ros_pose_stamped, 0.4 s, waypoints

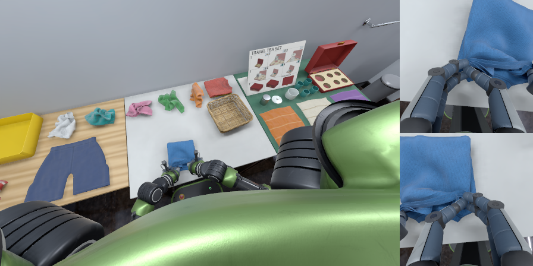R 289 -43 823, 50 0 -86, -4 -100 -3, 0, tips 0 -6 144, 12 2 146, -12 5 147. L 280 95 822, 50 0 -86, 5 -100 3, 0, tips 0 2 143, 12 -4 147, -12 1 145. Base. Camera 89 -17 1603, 42 -12 -90, -27 -96 0
right_pose: {position: {x: 0.2886, y: -0.0428, z: 0.8227}, orientation: {x: -0.965, y: 0.024, z: -0.260, w: 0.008}}
right_gripper: {position: 0.0000}
right_thumb: {thumb_x: 0.0000, thumb_y: -0.0057, thumb_z: 0.1444}
right_index: {index_x: 0.0115, index_y: 0.0022, index_z: 0.1460}
right_middle: {middle_x: -0.0115, middle_y: 0.0049, middle_z: 0.1474}
left_pose: {position: {x: 0.2798, y: 0.0946, z: 0.8217}, orientation: {x: 0.965, y: 0.028, z: 0.260, w: 0.007}}
left_gripper: {position: 0.0000}
left_thumb: {thumb_x: 0.0000, thumb_y: 0.0024, thumb_z: 0.1433}
left_index: {index_x: 0.0115, index_y: -0.0041, index_z: 0.1470}
left_middle: {middle_x: -0.0115, middle_y: 0.0005, middle_z: 0.1452}
base: {forward: 0.0000, left: 0.0000, turn_left: 0.000}

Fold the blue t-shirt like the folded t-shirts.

right_pose: {position: {x: 0.2878, y: -0.0440, z: 0.8221}, orientation: {x: -0.965, y: 0.024, z: -0.260, w: 0.008}}
right_thumb: {thumb_x: 0.0000, thumb_y: -0.0063, thumb_z: 0.1414}
right_index: {index_x: 0.0115, index_y: 0.0062, index_z: 0.1439}
right_middle: {middle_x: -0.0115, middle_y: 0.0060, middle_z: 0.1434}
left_pose: {position: {x: 0.2784, y: 0.0960, z: 0.8215}, orientation: {x: 0.965, y: 0.028, z: 0.260, w: 0.007}}
left_thumb: {thumb_x: 0.0000, thumb_y: 0.0060, thumb_z: 0.1418}
left_index: {index_x: 0.0115, index_y: -0.0061, index_z: 0.1439}
left_middle: {middle_x: -0.0115, middle_y: -0.0065, middle_z: 0.1442}
base: {forward: 0.0000, left: -0.0001, turn_left: 0.000}
